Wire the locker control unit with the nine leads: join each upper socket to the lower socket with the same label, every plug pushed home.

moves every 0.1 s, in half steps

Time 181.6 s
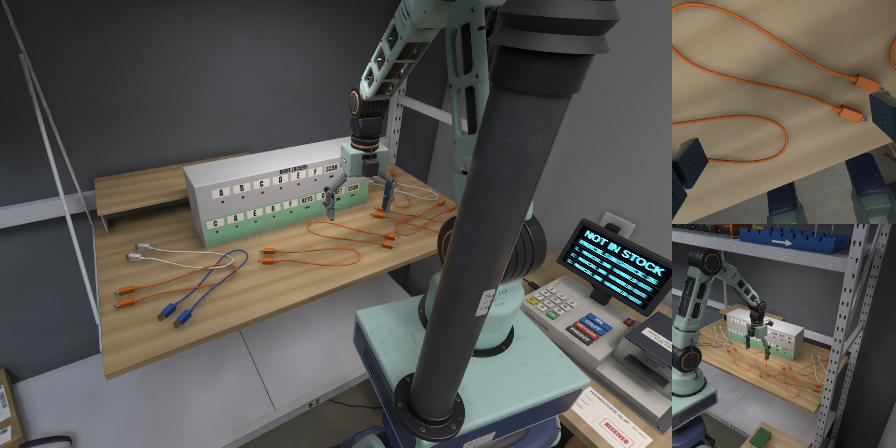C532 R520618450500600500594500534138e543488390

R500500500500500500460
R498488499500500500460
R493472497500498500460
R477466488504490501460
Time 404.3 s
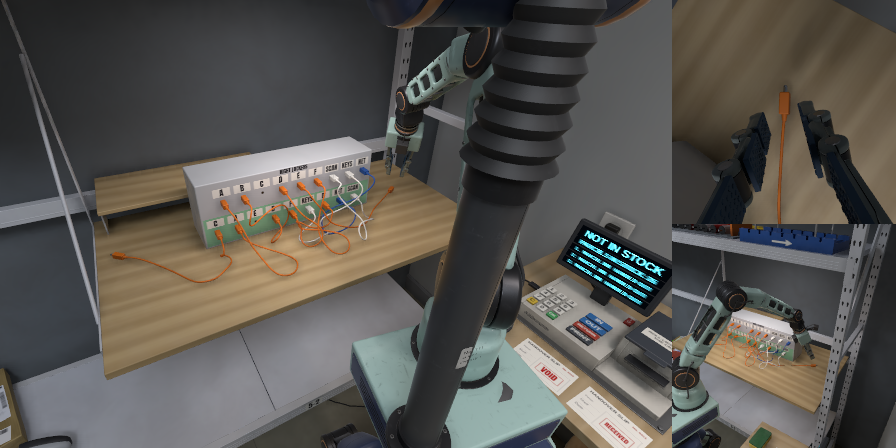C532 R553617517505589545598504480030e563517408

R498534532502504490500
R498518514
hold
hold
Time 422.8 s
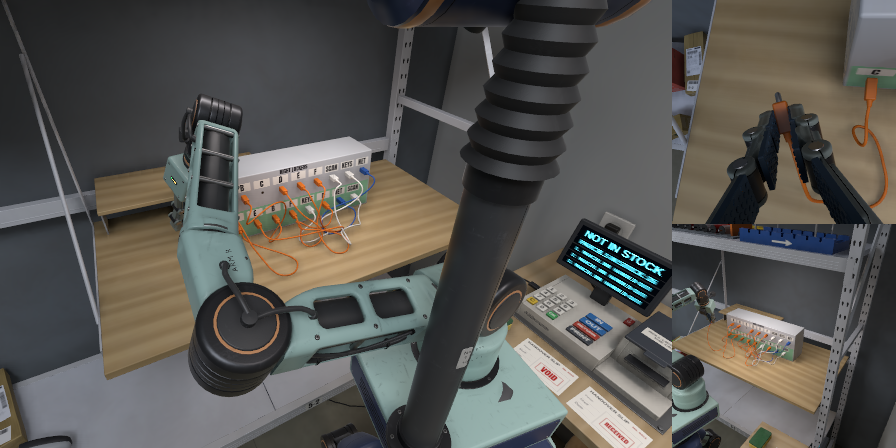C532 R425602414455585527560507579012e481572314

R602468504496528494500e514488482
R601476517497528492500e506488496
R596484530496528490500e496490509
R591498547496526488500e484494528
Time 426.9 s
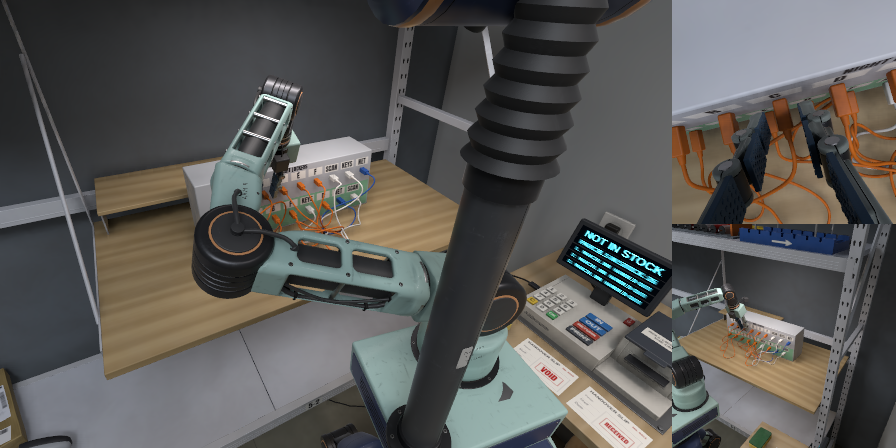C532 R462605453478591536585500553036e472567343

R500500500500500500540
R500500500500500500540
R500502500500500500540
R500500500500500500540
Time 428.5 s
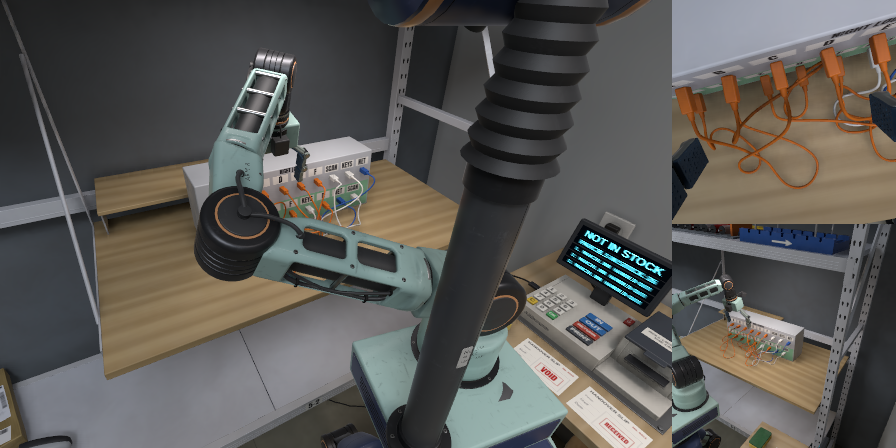C532 R466597445486596525585498553138e474560345

R497492471483500493500
R496498473490500498500e509482495
R496500479494500500500e510484487
hold
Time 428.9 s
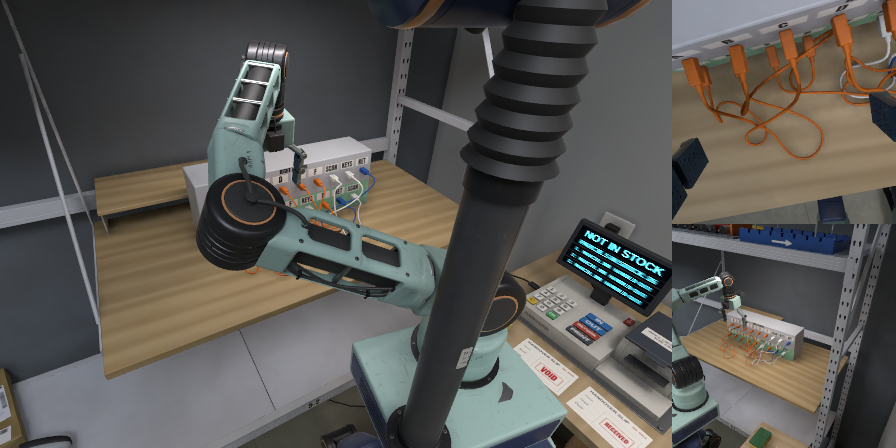C532 R465596438490598514585501553138e476557345

R498500499
R500500500
hold
R510500502
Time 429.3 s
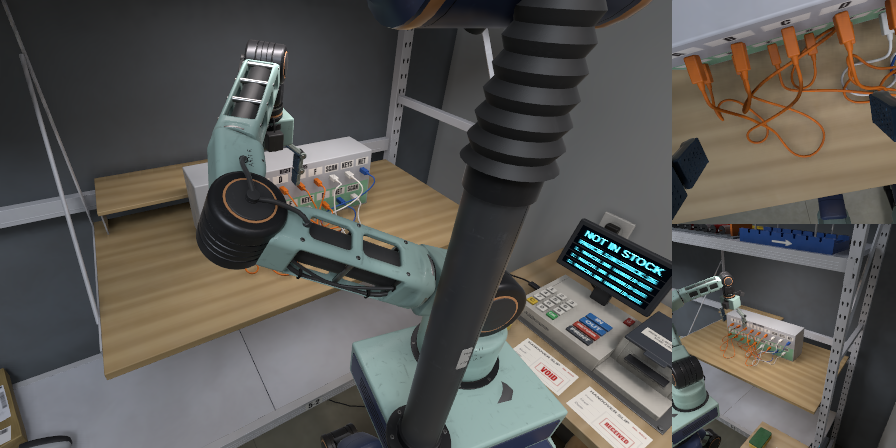C532 R465596438490599514585501553138e476556345

R527502509502502501500
R545508516504504506500
R563518521507508514500
R576526526509508515500
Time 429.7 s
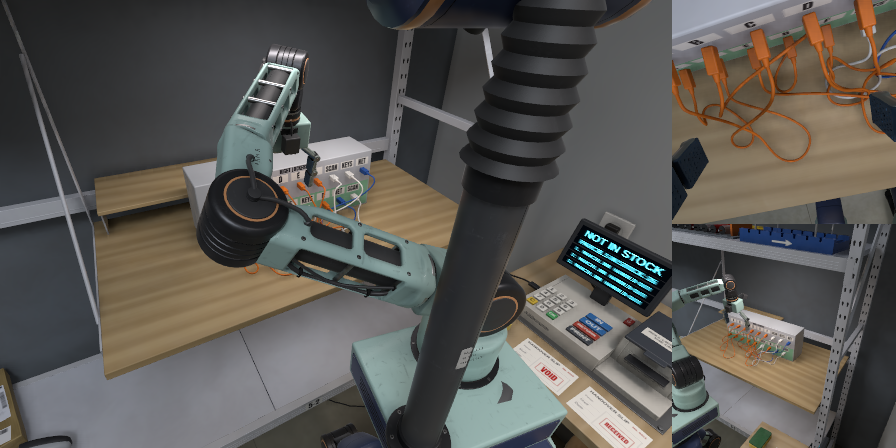C532 R474598441486597517586504551138e476555344

R585530530510506513500
R589526531509504506500e498494525
R594514535504500500500e499488545
R592494539503496493500
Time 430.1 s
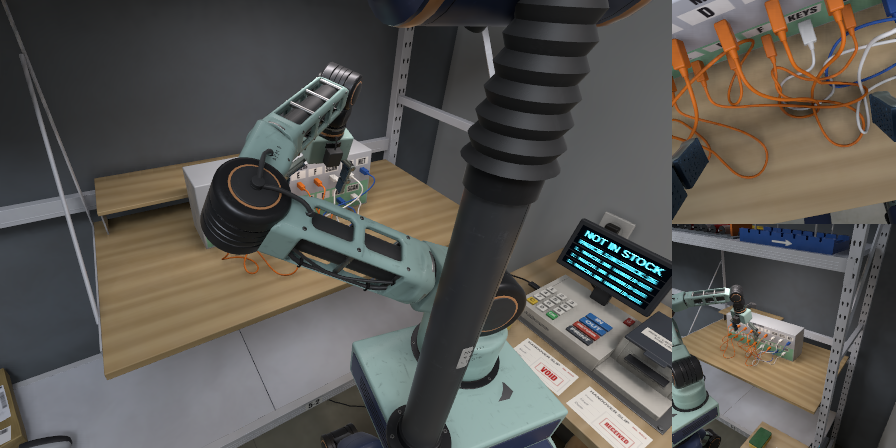C532 R493603447480595523587506549138e477553350

R586472543500494489500
R574456541499494491500
R563452536500496494500
R549460528501498496500
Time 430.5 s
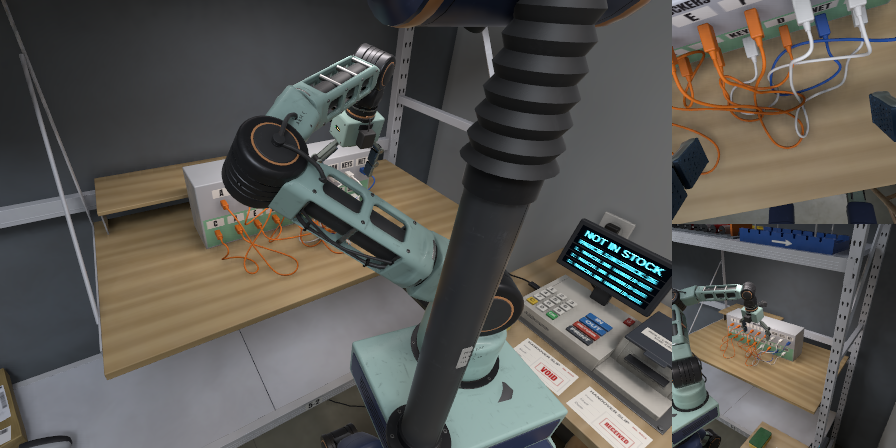C532 R510595456484596522585501553138e481544363

R534472522
R522484515
R509494506
R502498501
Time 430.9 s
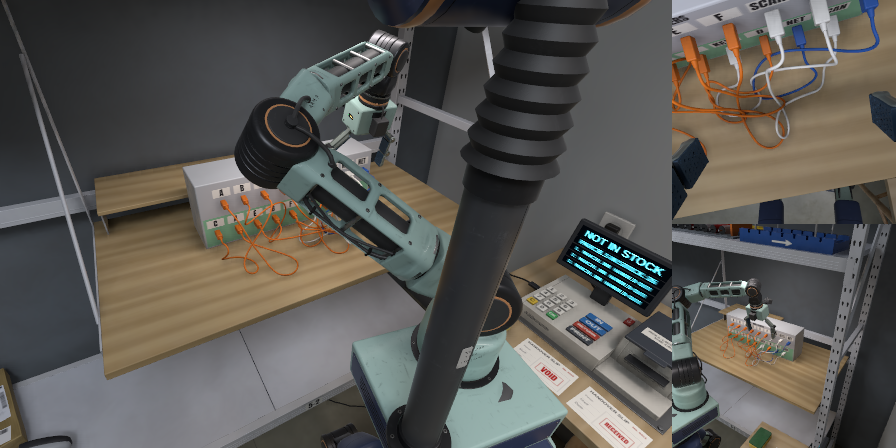C532 R515591459485596523585501553138e484541367

hold
hold
R494496483
R487492462
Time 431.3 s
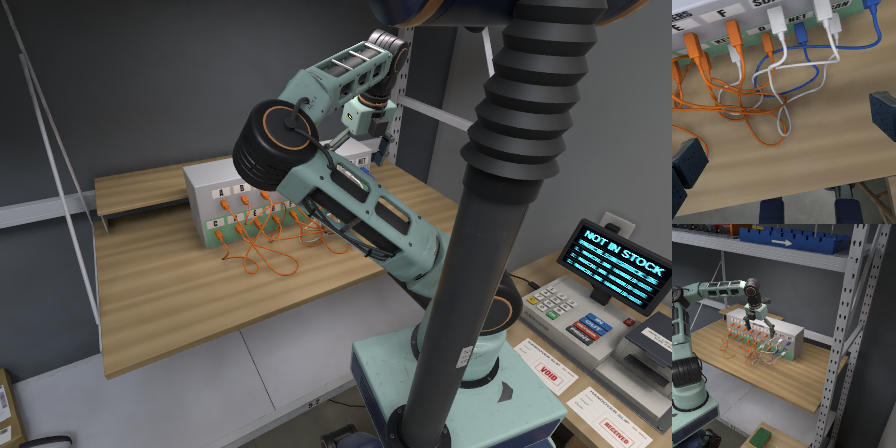C532 R514590456485596523585501553138e483541366

R482498443502500501500
R476510430504502501500e480532427
R472520420509508504500
R468526414517512507500
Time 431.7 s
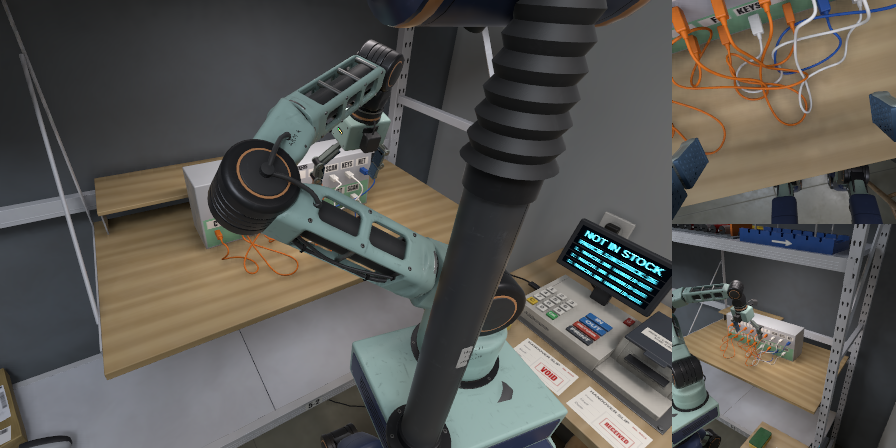C532 R509593441484594529587499550138e479548349

R467528422522516509500
R469526444522516509500
R474516507517512507500
R483506564507508503500
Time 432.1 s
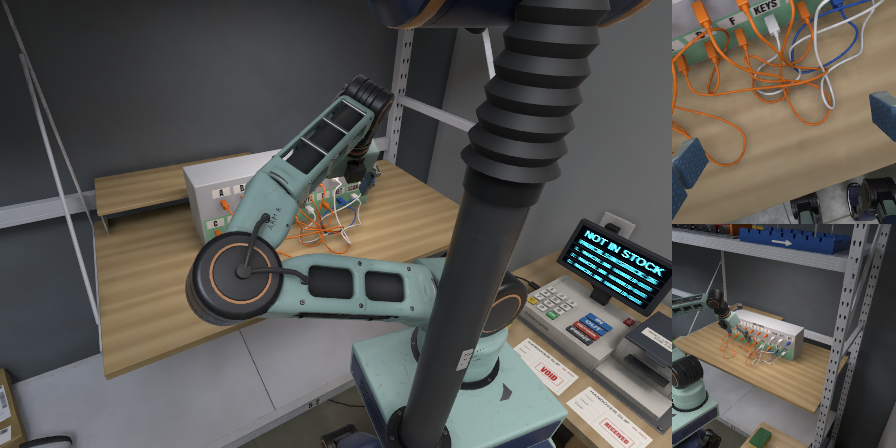C532 R502597435483587545592497540138e476565329

R492500583489498496500
R499496571476490490500e496442613
R502494559472486489500
R501496550472484489500
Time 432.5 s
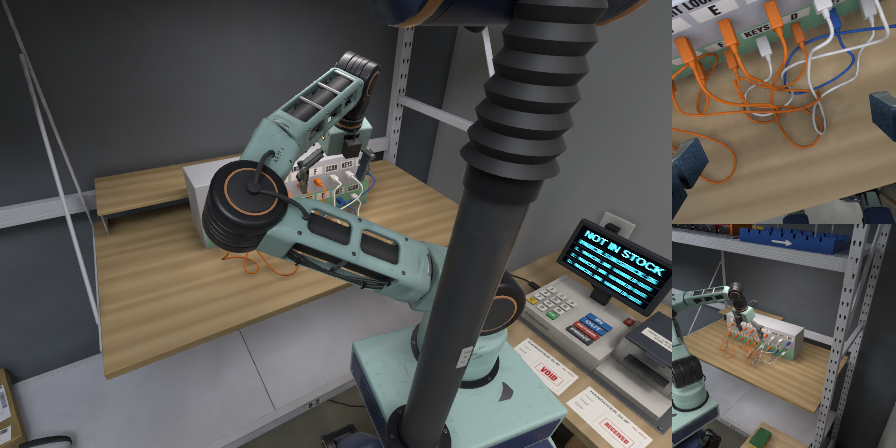C532 R502596450487595528588498547138e475555350

R500494548474486490500
R502496548480488492500
R502500544489492496500
R501502535496498499500
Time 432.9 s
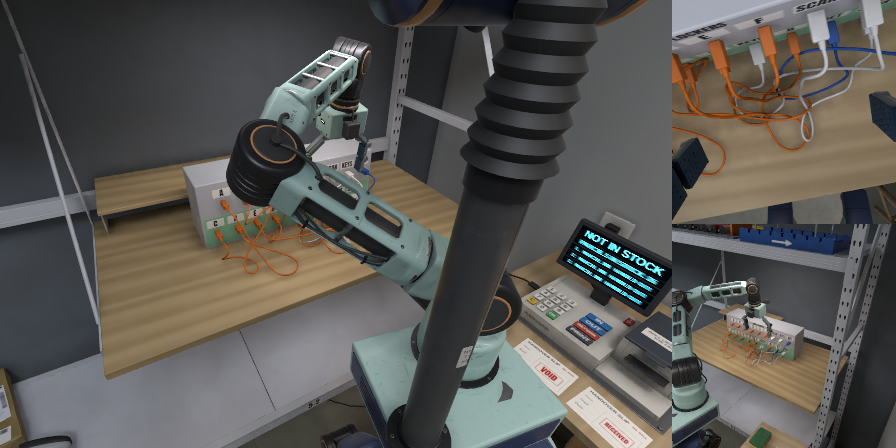C532 R503596459491598515585500553138e479549369

R499500519500500500500
R500500506
hold
R500500500
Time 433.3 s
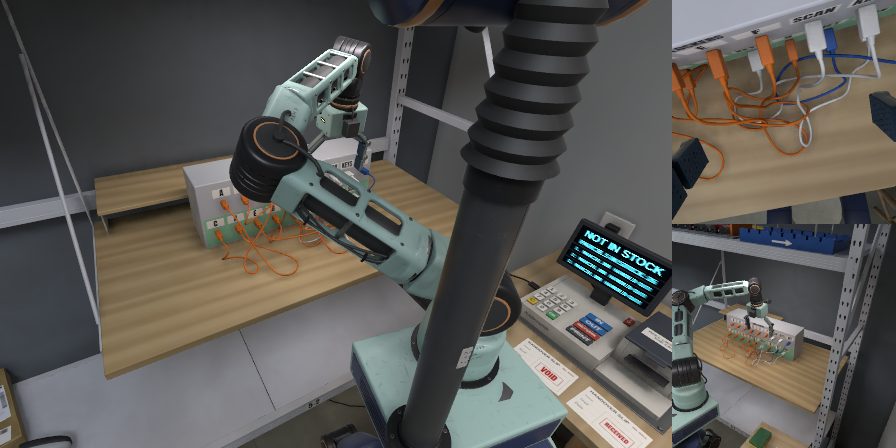C532 R503596462491599514585500553138e480549371

R498500499
R487500488499500502500
R476502475499498504500
R463512464496496511500
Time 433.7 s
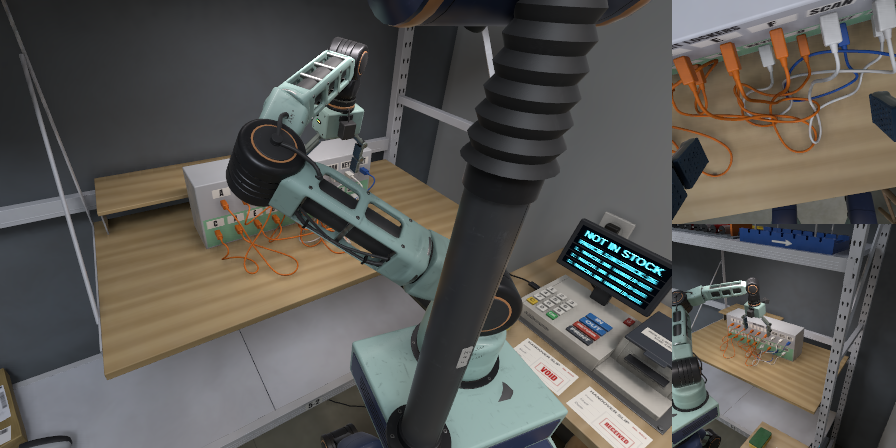C532 R500596459489598514584502554138e479549368

R454522458494494519500
R447528451493494523500e500496461
R441532442495494524500e498502452
R437528438501498513500e491518425
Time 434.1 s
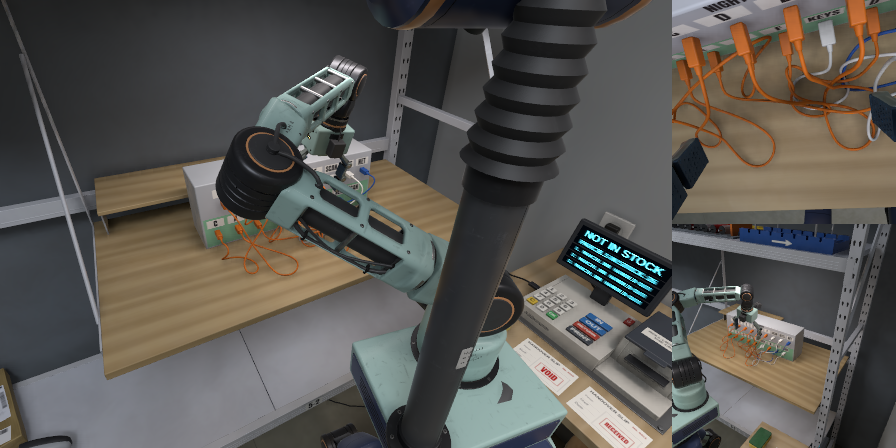C532 R487603447472596510580518557138e479548359

R435514435508502501500e488534402
R435488435513506488500e489546394
R443466443516508483500e496546403
R456452454512506486500e503530432
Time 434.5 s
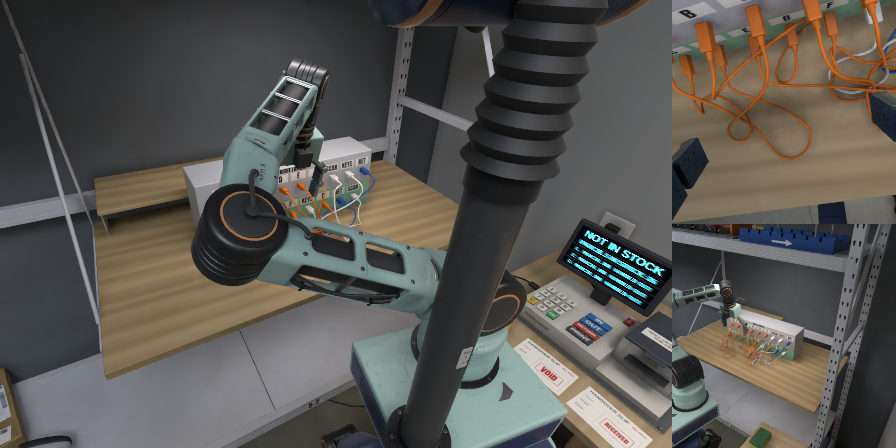C532 R474599434481596521584505554138e477557338

R466448467506504490500
R475456477502502494500
R483470484
R491484490500500500500
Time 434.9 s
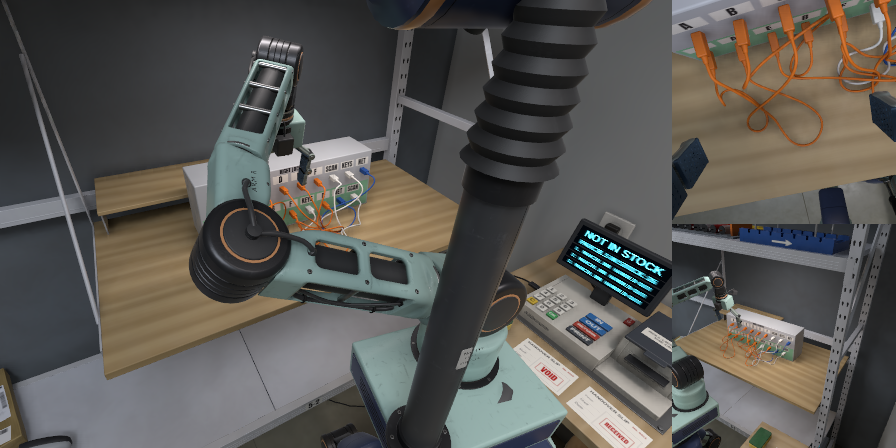C532 R469591430485596523585500553138e478558332

hold
hold
hold
R495490496502498501460
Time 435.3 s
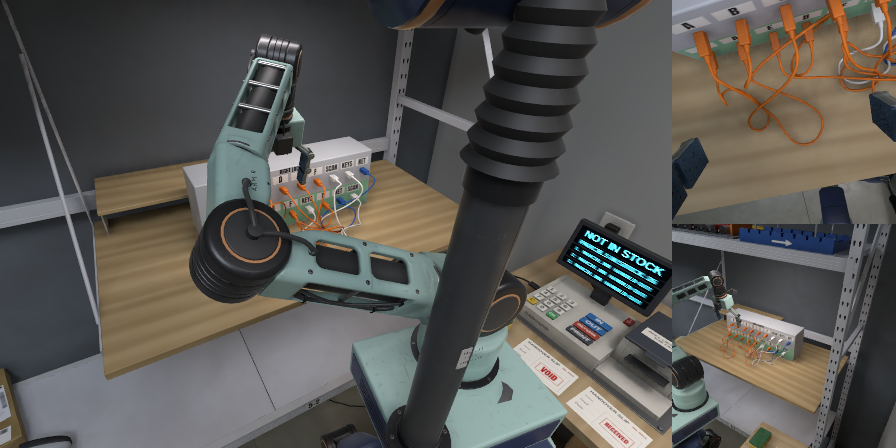C532 R469590429485596523585500553138e478558332

R487484488507496505460e515488474
R481494482514494508460e525488448
R478506485520492510460e523506438
R465514507516496509460e503520471
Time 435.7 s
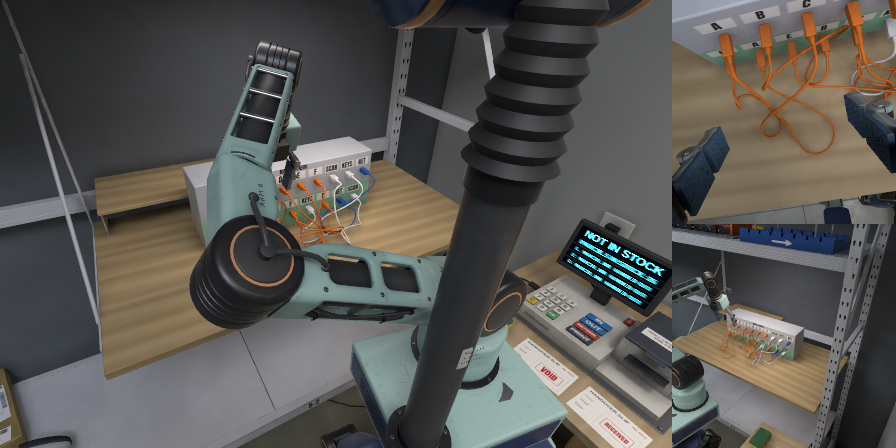C532 R465589426479593531582499557106e482557323

R454514533507500505460e485518516
R456516556494506498460
R467516560487508495460
R478520549491506496460
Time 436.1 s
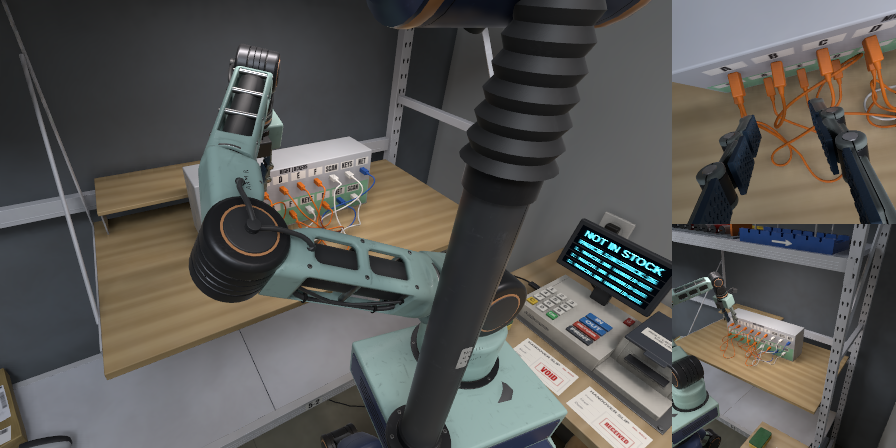C532 R456593438481594529585500553041e478558333

R485522533496502499500
R493512512
R499504504
hold
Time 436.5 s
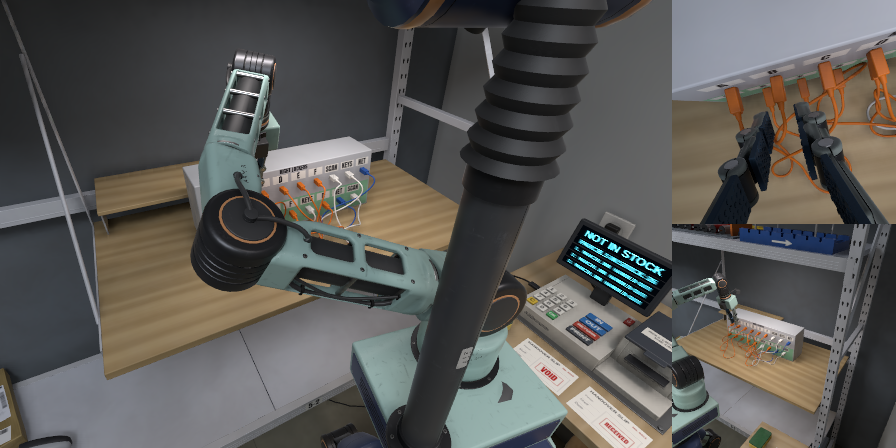C532 R455596441482594529585500553023e476558337

hold
R490518513
R481534525
R481540527
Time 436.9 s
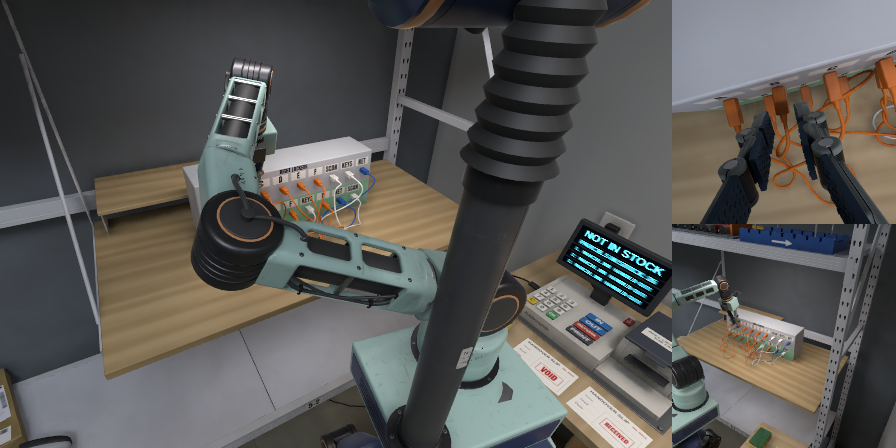C532 R452600444482594529585500553023e475560339

R487532521
R493524512
R495516507
R497510501
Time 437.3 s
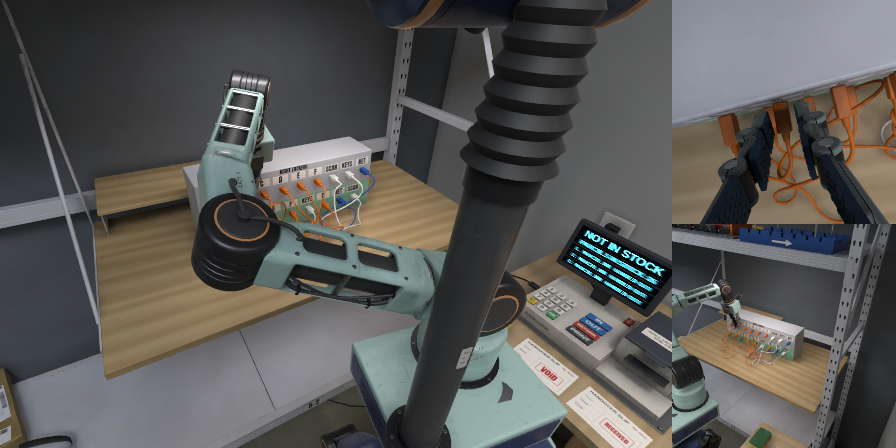C532 R450605447482594529585500553023e474562342

hold
hold
hold
R500500500500500500477
hold
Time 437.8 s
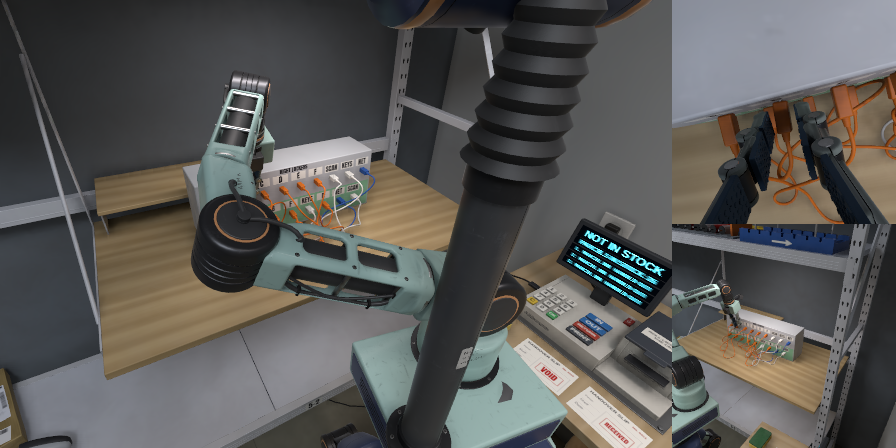C532 R450605447482594529585500553020e474562342

hold
hold
hold
hold
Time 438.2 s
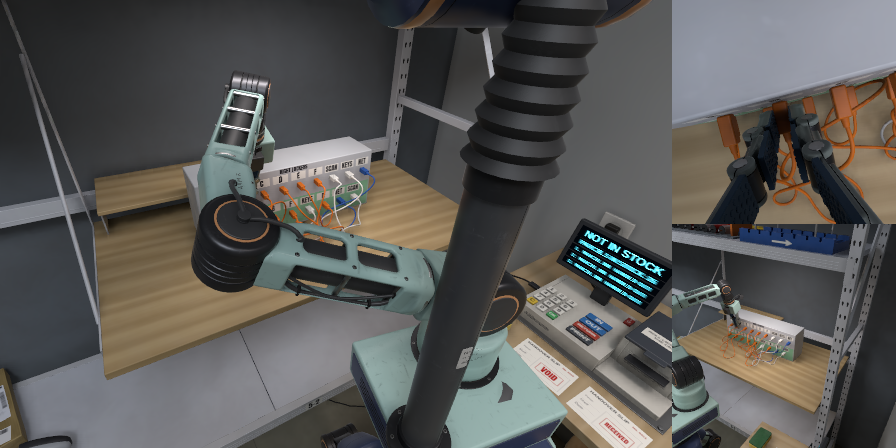C532 R451605447482594529585500553012e474562342

R499498502
R496498505
R494498509
R492496510
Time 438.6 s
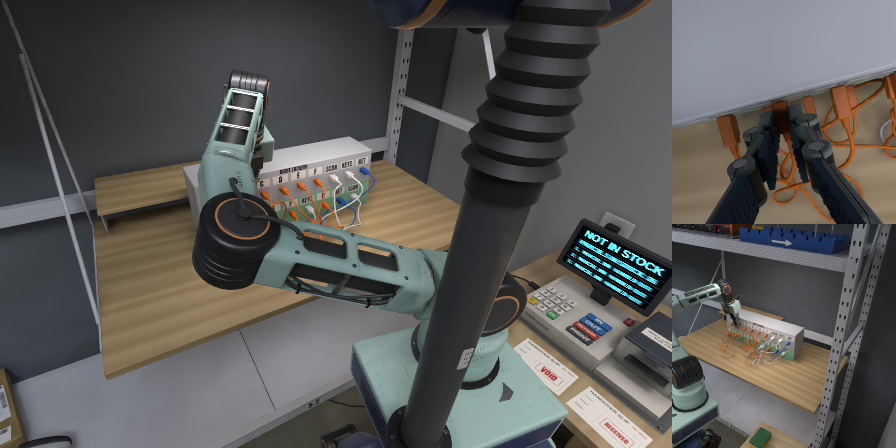C532 R450605447483594528585500553012e474562343

R491498511
R491500511
hold
R490500513
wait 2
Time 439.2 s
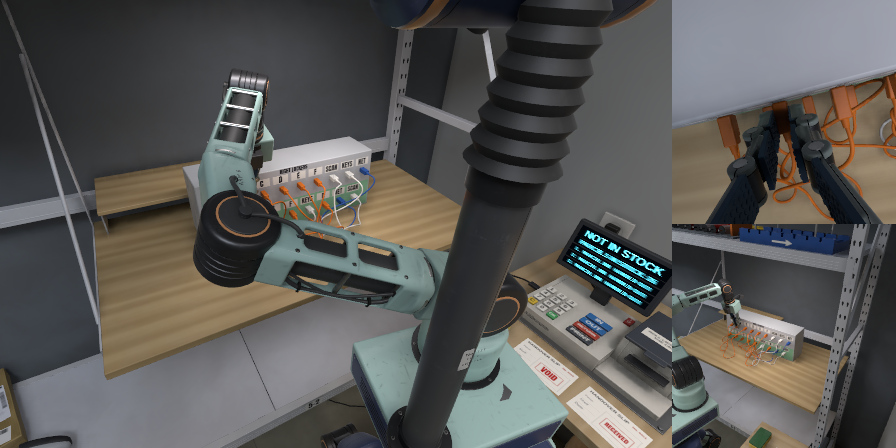C532 R450605447483595527585500553012e474562344

R496500505
R501500498
R501500496
hold
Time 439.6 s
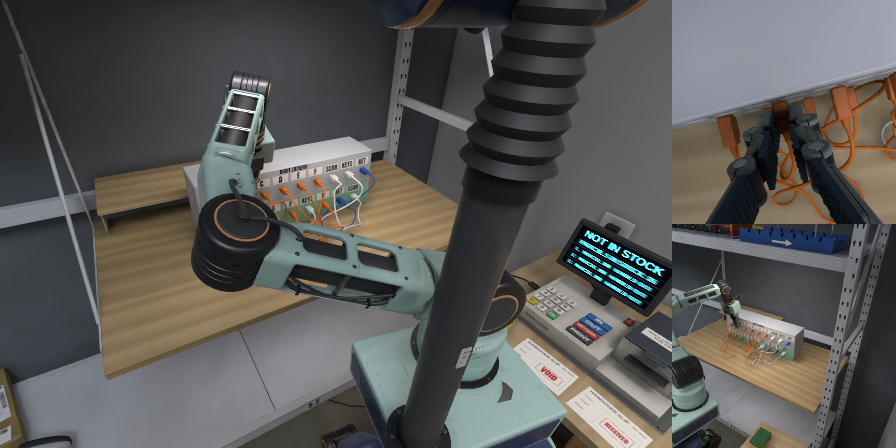C532 R450606447482594529585500553012e474562342

hold
R501498496500500500514
R501498496500500500511
hold
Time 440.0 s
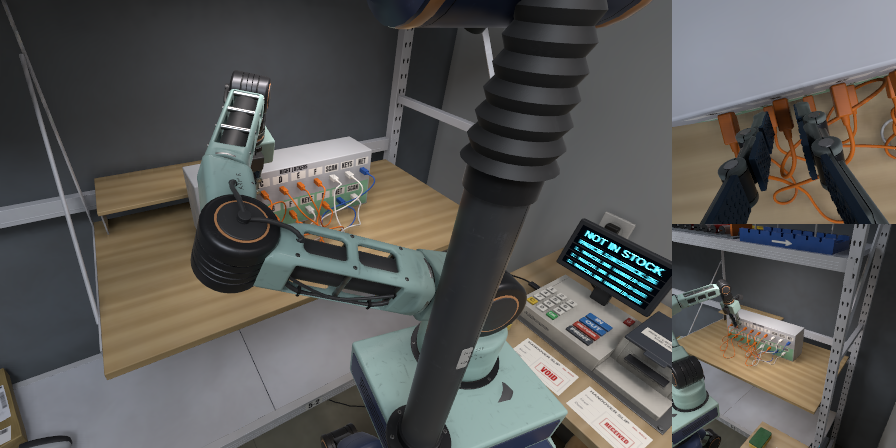C532 R451605446481594529585500553023e474562341

hold
R503494497
R512478487
R526464483504496501500e508490480
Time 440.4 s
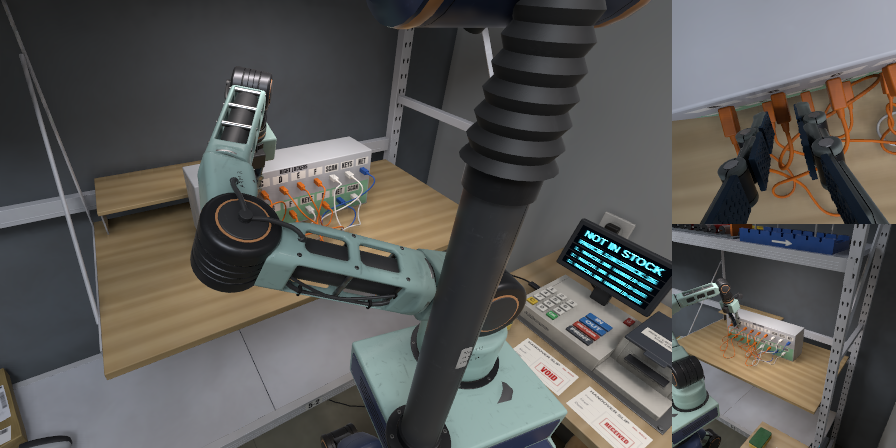C532 R452603445482594529585500553023e475561340

R543456483508492501500
R562460497
R579472519500500500500
R579486538494504500500
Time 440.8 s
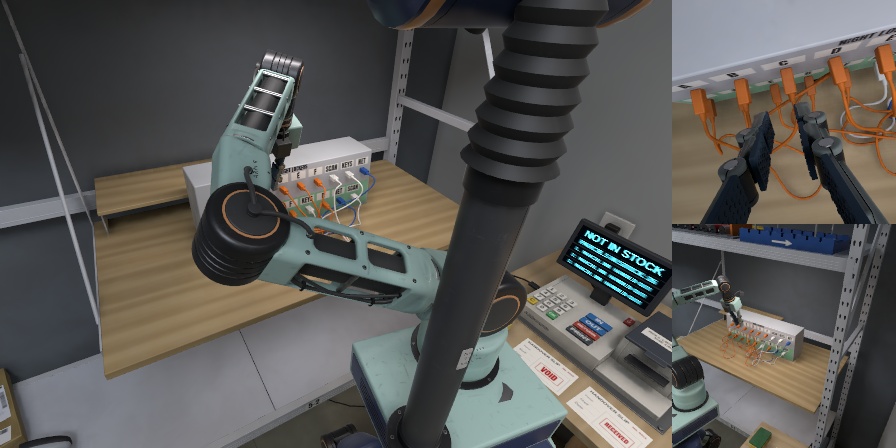C532 R467595446480593531583499556023e477556338

R572492546493506497500
R547500543494504498500
R524508536
R510510523
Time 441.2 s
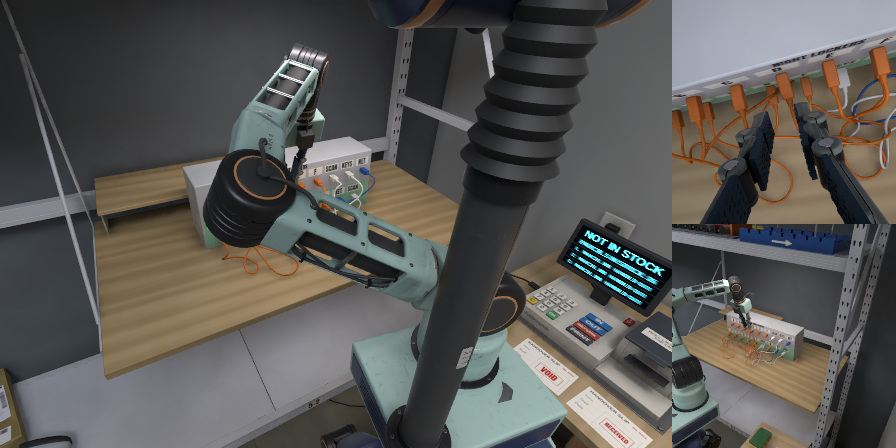C532 R476595454481594528584501554023e478551349

R501506509
hold
hold
R500500500
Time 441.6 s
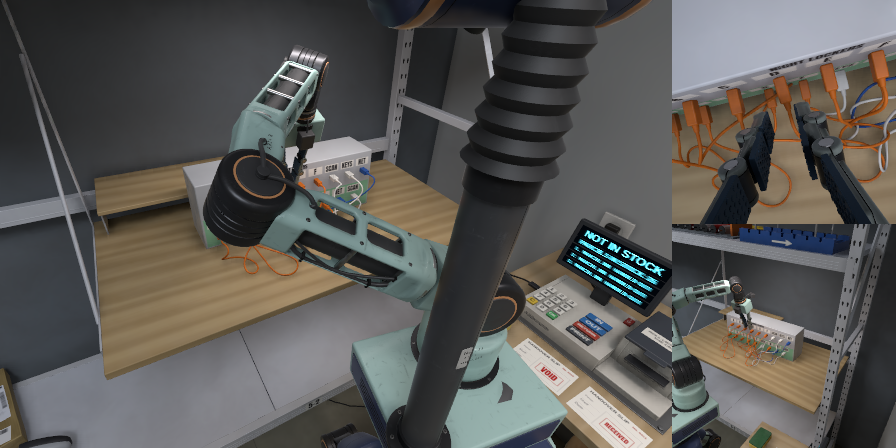C532 R476596455481594529584501554023e477551350

R498510506
R489526517e490518515
R484536524
R484538524
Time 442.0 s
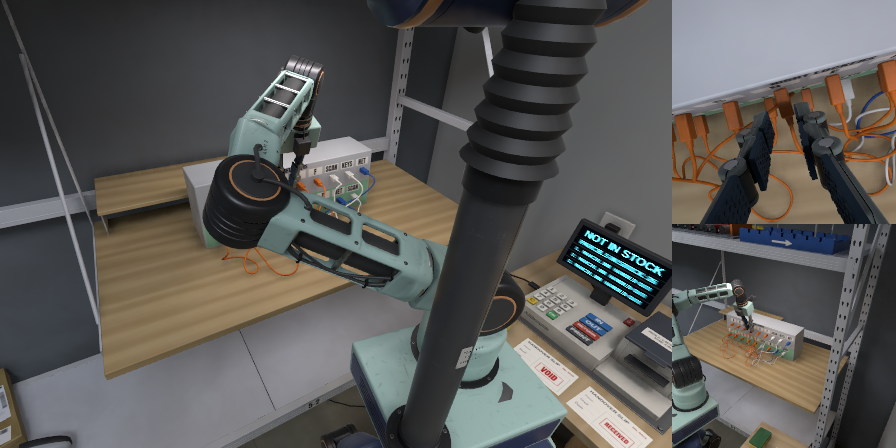C532 R474601458482594528584500554023e476554352

R490528515
R494520509
R499512504
hold
